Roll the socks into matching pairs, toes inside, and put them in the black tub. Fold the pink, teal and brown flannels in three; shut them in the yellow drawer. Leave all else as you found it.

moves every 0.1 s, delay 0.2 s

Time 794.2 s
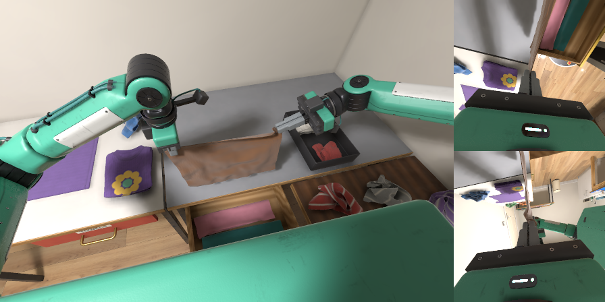C554 R536601343410538479523501403002e650552294 L466605326497600503528504404002e385586302 E488554

hold
hold
hold
hold
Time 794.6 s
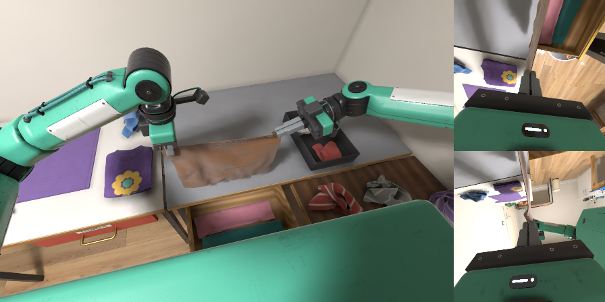C554 R535604342410537478523501403002e650553294 L465603325493600499524500403002e384580303 E488554

hold
hold
hold
hold
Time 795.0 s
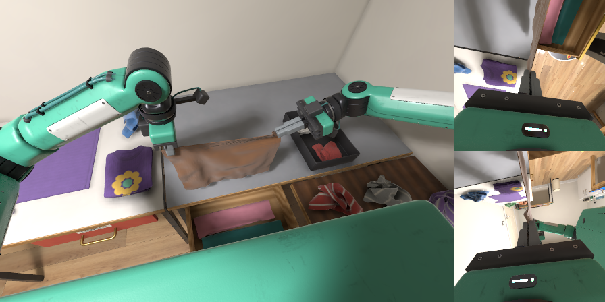C554 R536604342410537478523501403002e650553294 L465603325494600499524500403002e384580303 E488554

hold
hold
hold
hold
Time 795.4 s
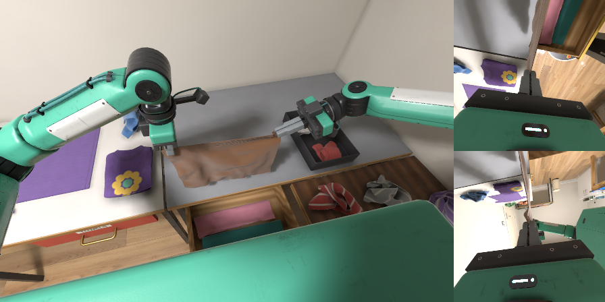C554 R536604342410537478523501403002e650553294 L465603325494600499524500403002e384580303 E488554

hold
hold
hold
hold
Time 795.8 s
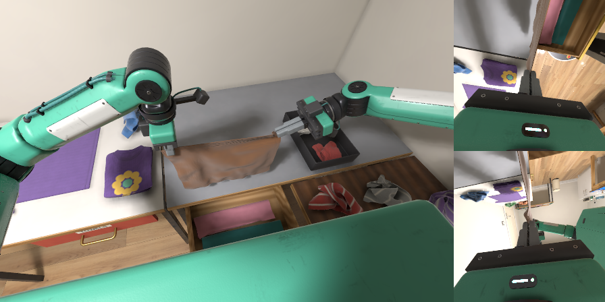C554 R535604342410537478523501403002e650553294 L465603325494600499524500403002e384580303 E488554

hold
R503503493 L501506492e497496499
R506509487 L503512486500501500500e495491499
R506511486 L503514486e492490498
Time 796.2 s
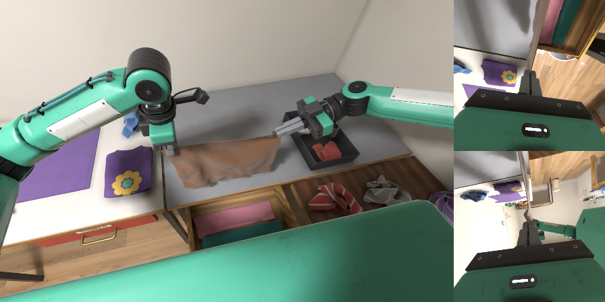C554 R536604341410537478524501403002e650553294 L465603324494600499524500403002e384580303 E488554

R505512489 L501514489e493488498
R504513493 L500514493e494486499
R502513497 L499515496e494486499
R500513502500500499500 L498515500499500500500e494487499
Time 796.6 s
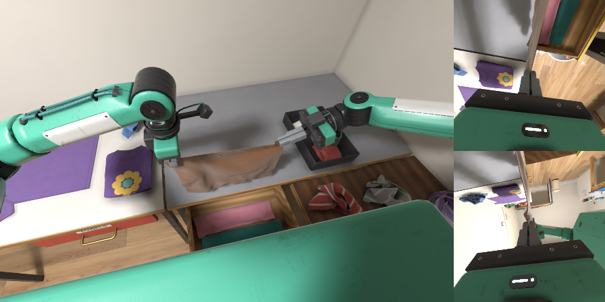C554 R538609337410537479523501403002e652554290 L466609320493600499523500403002e381576303 E488554

R499514505499500498500e495506510 L497514504498500499500e493488498
R498514509499500497500e494508512 L496514508e496496498
R497514512499500496500 L496515511498500499500e496505497
R497515515499500496500 L495516513498500498500e499508497
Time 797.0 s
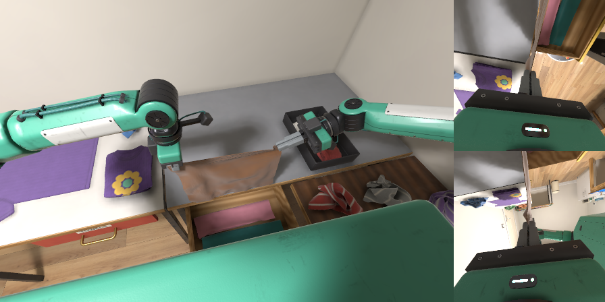C554 R538614337410538478524500403002e651556292 L466615320494600497523498403002e379570302 E488554

R496515517499500496500 L494515516498500498500
R496515519499500496500e489509518 L493515518498500498500
R496515521499500496500e487514519 L493516519497500498500
R495516522499501496500e486516519 L493517521497500499500
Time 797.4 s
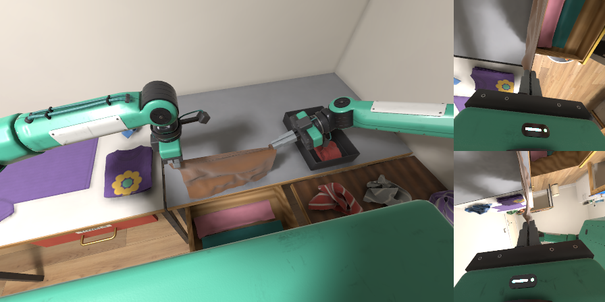C554 R536622344412542477524496403002e647557299 L464622327497600493523494403002e378572301 E488554

R495517523499501496500e486517518 L493518522498500499500
R495518523499500496500e485521517 L493519522497500498500
R495520523498500496500e483520518 L493520521497500498500
R495521524498500496500e481517520 L493522522497500498500
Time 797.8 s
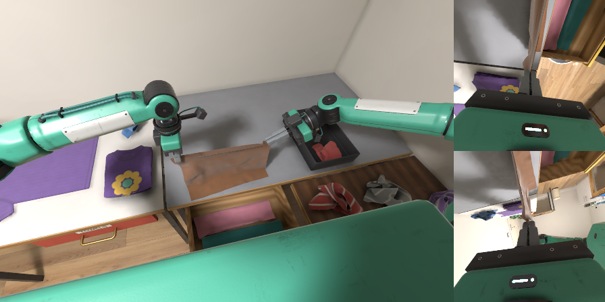C554 R534629354414545476524493403002e642564306 L462630337500599489523489403002e379575301 E488554

R495522524499500496500e480519519 L493524523497500498500
R495523524499500496500 L492524522497499499500
R495523523498500496500e478518518 L492523522497499499500
R495522523499500495500e477519517 L493523521497500498500
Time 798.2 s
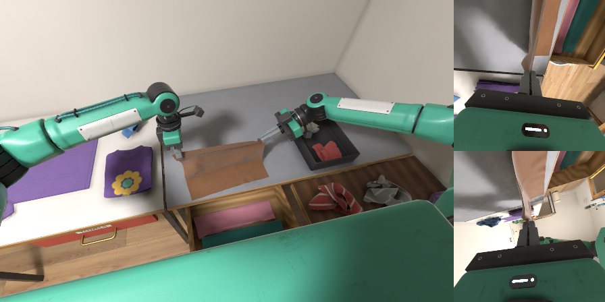C554 R532637363416548474524490403002e635572314 L460638345503599484523484404002e382579302 E488554

R495522522499500494500 L493523520498500498500
R495522521499500494500 L493523519498500498500e515517503
R496522520499500494500 L493523519498500498500
R496521520500500494500 L494522518498500498500
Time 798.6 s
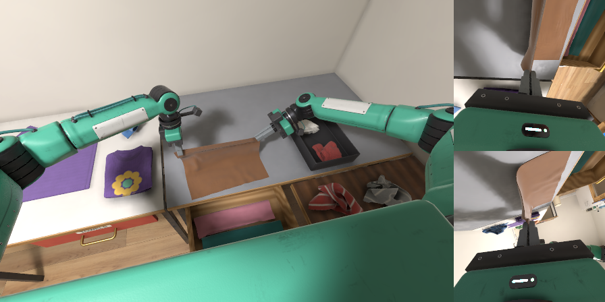C554 R529648372419552473524486404002e626579320 L458648355506598480523479405002e386584303 E488554

R496519519500500495500 L494520517498500498500
R497517517499499495500 L494519515498499498500
R497516516499499496500 L494517514498499499500
R497515516500500496500 L494515514498500499500
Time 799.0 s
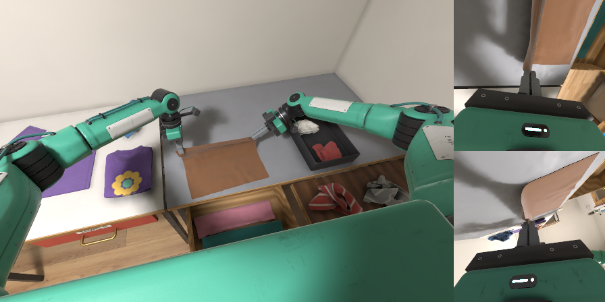C554 R527658382423557471523483404002e616583327 L456659364509597476522474406002e393589305 E488554

R497514515500500496500 L495514513498500499500
R498512513499500496500 L495513512498500499500
R498510512499500496500 L495513511498500499500
R498509511 L495511509
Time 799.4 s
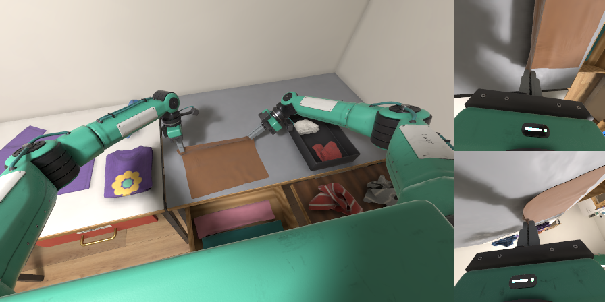C554 R526664388426560470523481405002e607587331 L455664370512596473522471407002e400592307 E488554

R499508510500500498500 L496509508499500500500
R499507509 L496508507
R500505507 L496507505499500500500
R500503504500500499500e486508502 L496504502
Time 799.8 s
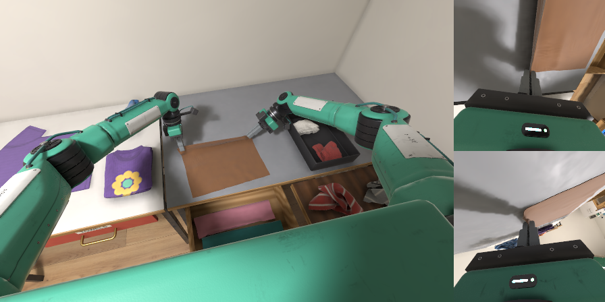C554 R524669393428562469523478405002e599590334 L453669375513595470522468408002e406593309 E488554

hold
hold
R502498499500500499500
hold
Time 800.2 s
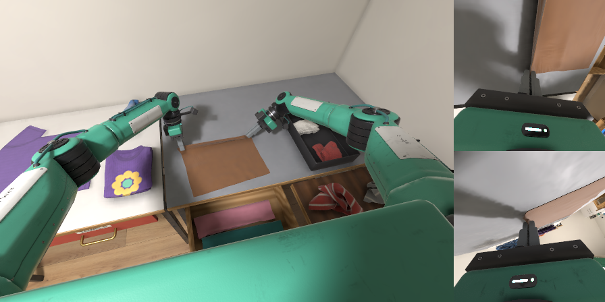C554 R524671395428562468523478405002e595593335 L453671376513594470522467408002e410593310 E488554

R501498499500500499490 L498500499500500501490
R501499503 L497500501
R500499508501500499500 L496500504501500501500
R498499510 L496500506
R498498509501500499500 L496500505502500500500
